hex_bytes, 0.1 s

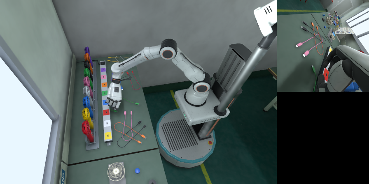R -205 1078 756, -35 93 -11, 19 -5 -98, 15, tips 24 41 155, 24 92 156, 8 62 105, -14 57 94, -30 55 84. Base. Camera 1137, -1 77 64, 100 1 0

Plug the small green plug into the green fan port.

7F08087FB7FF829813EE57FF8268008057DF7FE800800800800800800800800800800800800
